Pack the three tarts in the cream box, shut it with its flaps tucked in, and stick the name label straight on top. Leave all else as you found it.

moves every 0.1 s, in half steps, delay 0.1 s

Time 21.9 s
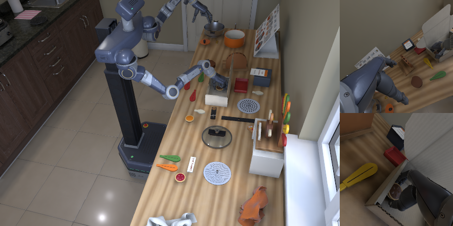C543 R560815636500600500600500490046t515515624i524576626m506577625r490542557l478541552e475777587 L535724710500600500403500526096t515512623i524395624m506394625r490460566l478461560e472724761

R497498497t501504500i499497500m500499500
R497496497t499500500i500500501m500501500r501500500
R497494499t499498500i500502500m500502500
R497492499t499497500i500503500m500503500
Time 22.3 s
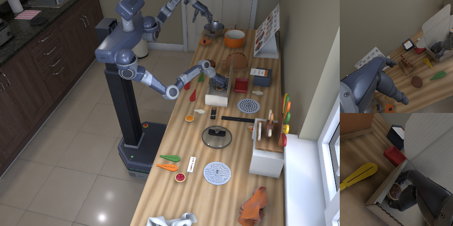C543 R560815636500600500600500490047t516514624i524576626m506577625r490542557l478541552e475777587 L535724710499600500403500526096t515512623i524395624m506394625r490460566l478461560e472724761

R497488499t500496500i500504499m500504500
R499482498t500493500i500509500m500508500r500499502l500500502
R499466498t500488500i500513500m500512500r500497503l501498503
R497450499t500491500r499499506l501498505
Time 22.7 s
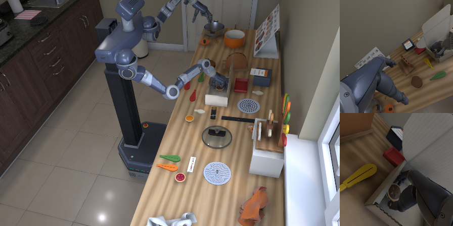C543 R560813636500600500600500490057t515510624i524582625m506582625r491542558l478541552e475777587 L535724710499600500403500526096t515512623i524395624m506394625r490460566l478461560e472724761

R492434490e518476491
R487424477m500503500r500500504l500500504
R476434447500502500500m500501500r500500502l500500502
R464450422500504500500r500500502l500500502
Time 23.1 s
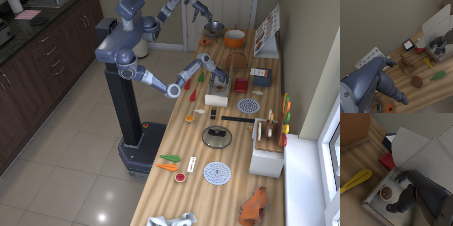C543 R559799634500600500600500490076t515501624i524592626m506592625r490540563l479539557e478773585 L535724710499600500403500526096t515512623i524395624m506394625r490460566l478461560e472724761

R456466407499504503500r500500502
R455476404499504503500
R456484401500504500500
R456488401500506500500e459524447
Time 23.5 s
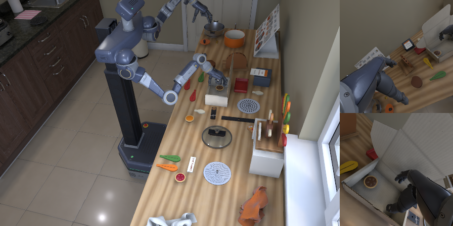C543 R551790615500600500599500487076t515501624i524592626m506592625r490540566l479539559e472777574 L535724710499600500403500526096t515512623i524395624m506394625r490460566l478461560e472724761

R454490402501506502500e457520450
R454494402501506502500e454520458
R455496399498506501500e452520463
R455496399498506501500
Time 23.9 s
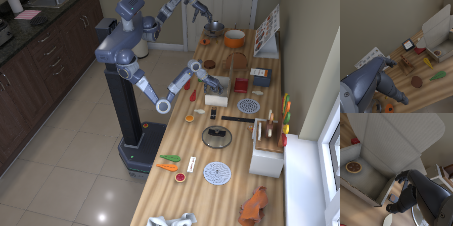C543 R541788593500600500598500483076t515501624i524592626m506592625r490540566l479539559e462783563 L535724710499600500403500526096t515512623i524395624m506394625r490460566l478461560e472724761

R456498401500506500500
R456500401500506500500
R456500401500506500500
R456500401501508502500
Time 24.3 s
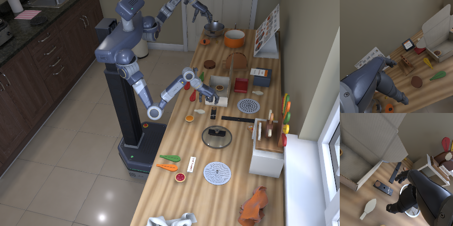C543 R532788571500600500598500478076t515501624i524592626m506592625r490540566l479539559e450788557 L535724710499600500403500526096t515512623i524395624m506394625r490460566l478461560e472724761

R458502400499508503500e459508477
R459504402498506501500e460506479
R456506401500506500500e462506484
R456506401500508500500e465504486
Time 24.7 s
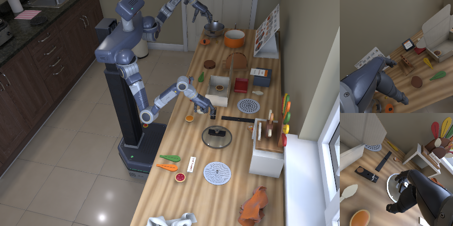C543 R522789549500600500596500473076t515501624i524592626m506592625r490540566l479539559e440790552 L535724710499600500403500526096t515512623i524395624m506394625r490460566l478461560e472724761

R456506401500508500500
R456506401500508500500
R457508403500506500500
R459508402500506500500
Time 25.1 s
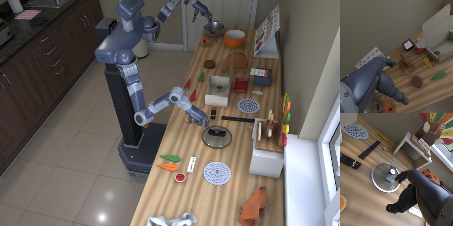C543 R513790526500600500595500467076t515501624i524592626m506592625r490540566l479539559e433790549 L535724710500600500403500526096t515512623i524395624m506394625r490460566l478461560e472724761

R459510402498506501500
R456510401498506501500
R457510403499506498500e480484475
R457512403499506498500e481482473
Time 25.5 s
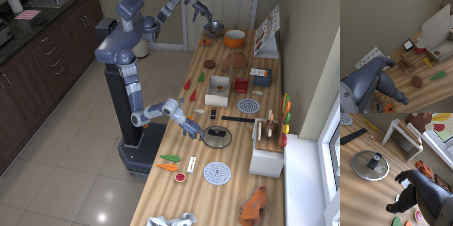C543 R504793504499600500593501463076t515501624i524592626m506592625r490540566l479539559e429789545 L535724710500600500403500526096t515512623i524395624m506394625r490460566l478461560e472724761

R457514403498506501500e485478471
R459516404498506501500
R459518404
R458518405500504500500
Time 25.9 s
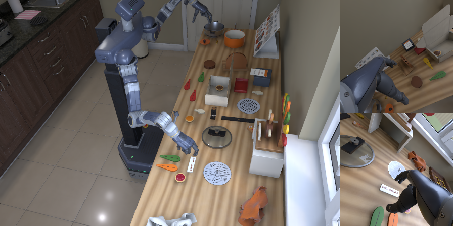C543 R495796482499600500591500459076t515501624i524592626m506592625r490540566l479539559e425784539 L535724709500600500403500526096t515512623i524395624m506394625r490460566l478461560e472724761

R459520409
R462526416499502498500
R472530438
R483528461
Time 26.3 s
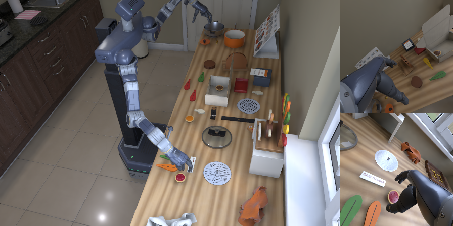C543 R486801462500600501591500458076t515501624i524592626m506592625r490540566l479539559e425776532 L535724709500600500403500526096t515512623i524395624m506394625r490460566l478461560e472724761

R492518484
hold
hold
hold
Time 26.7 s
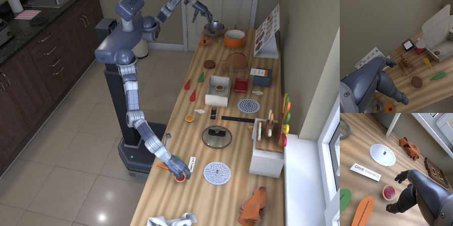C543 R484806456500600500591500457076t515501624i524592626m506592625r490540566l479539559e425774530 L535724709500600500403500526096t515512623i524395624m506394625r490460566l478461560e472724761

hold
hold
hold
R500498504
hold
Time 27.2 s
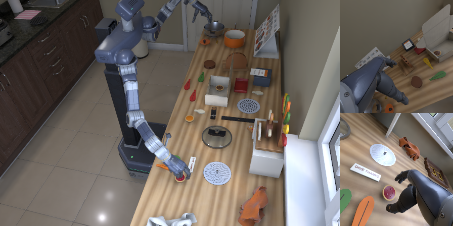C543 R484805457500600500590500457076t515501624i524592626m506592625r490540566l479539559e425774531 L535724709500600500403500526096t515512623i524395624m506394625r490460566l478461560e472724761

hold
hold
R501518497t500509500i500493500m500492500
R505536496t500513500i500489500m500488500
R504540499t500512500i500490500m500488500
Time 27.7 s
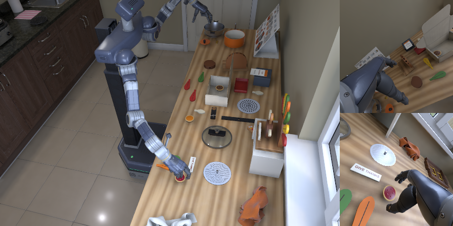C543 R484807457500600500590500457074t515502624i524591626m506591625r490540566l479539559e425775531 L535724709500600500403500526096t515512623i524395624m506394625r490460566l478461560e472724761

R500536500t500511500i500489500m500489500
R498526501t500503500i500495500m500495500
R498514501t500498500i500500499m500499500
R498508501t500503499i500500499m500499499r500500499
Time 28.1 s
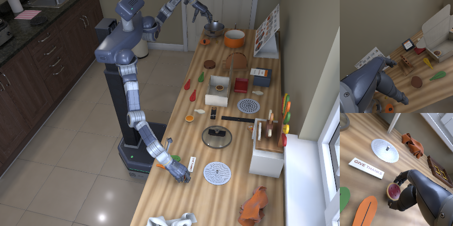C543 R485815456500600500590500457051t515513625i524579626m506578626r490540566l479539559e426776532 L535724709500600500403500526096t515512623i524395624m506394625r490460566l478461560e472724761

Rt500506499i500498499m500498499r500500497l500500497
Rt500508499i500496500m500496499l501500497
Rr500500497
Rt500506500i499496500m500495500r500500497l501501498
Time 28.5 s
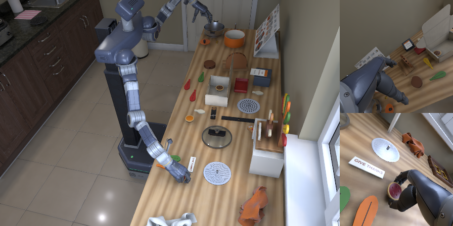C543 R485816456500600500590500457048t515515624i524578625m506578625r490540564l479539557e426776532 L535724709500600500403500526096t515512623i524395624m506394625r490460566l478461560e472724761

Rt500506500i499496500l500500498
Rt500506500r500500497l500500498
Rt500507500i500496500r500500497l500500498
R499498503
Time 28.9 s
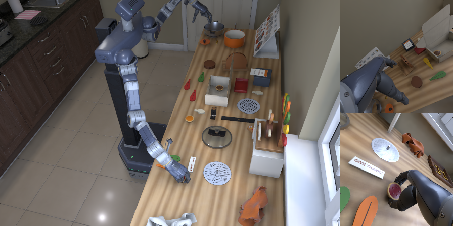C543 R485816456500600500590500457046t515516624i523577625m506576625r490540561l479540555e426776532 L535724710500600500403500526096t515512623i524395624m506394625r490460566l478461560e472724761

R500480504
R505462513t501507499m500495499r499501499l500501499
R515452539
R527456571e492530524
